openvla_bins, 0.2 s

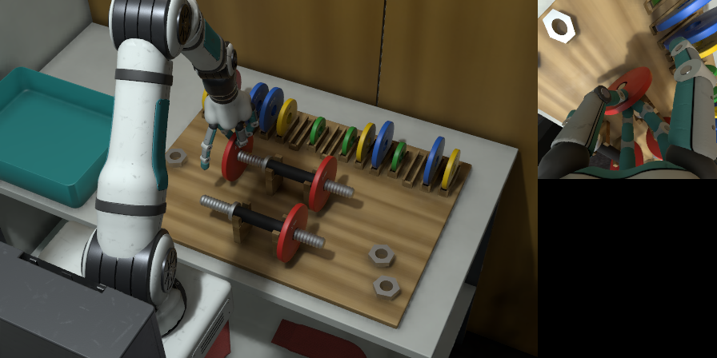R -71 -92 1762, 13 54 83, 89 31 -34, 8, tips 0 -11 146, 89 -29 145, 7 10 145, -7 10 146, -89 -29 145. Base. Camera 1354, -3 -69 -73

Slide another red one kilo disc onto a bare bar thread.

140 132 123 128 128 128 18 128 128 128 128 128 128 128 128 128 128 128 128 128 128 128 128 128 128
